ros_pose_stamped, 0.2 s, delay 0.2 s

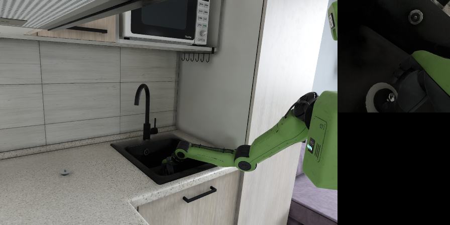R 594 -466 751, 0 0 -100, 66 -75 0, 40, tips 15 19 125, 21 75 126, 4 75 126, -12 75 122. Camera 434 658 1366, 14 -96 -22, -99 -16 5
pose: {position: {x: 0.5936, y: -0.4660, z: 0.7511}, orientation: {x: 0.935, y: 0.353, z: 0.001, w: 0.000}}
gripper: {position: 0.0404}
thumb: {thumb_x: 0.0147, thumb_y: 0.0193, thumb_z: 0.1251}
index: {index_x: 0.0212, index_y: 0.0747, index_z: 0.1261}
middle: {middle_x: 0.0037, middle_y: 0.0745, middle_z: 0.1256}
ring: {ring_x: -0.0125, ring_y: 0.0751, ring_z: 0.1219}

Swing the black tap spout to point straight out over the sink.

pose: {position: {x: 0.5897, y: -0.4644, z: 0.8409}, orientation: {x: 0.956, y: 0.293, z: 0.003, w: -0.004}}
gripper: {position: 0.0622}
thumb: {thumb_x: 0.0147, thumb_y: 0.0082, thumb_z: 0.1240}
index: {index_x: 0.0212, index_y: 0.0857, index_z: 0.1250}
middle: {middle_x: 0.0037, middle_y: 0.0855, middle_z: 0.1255}
ring: {ring_x: -0.0124, ring_y: 0.0861, ring_z: 0.1218}
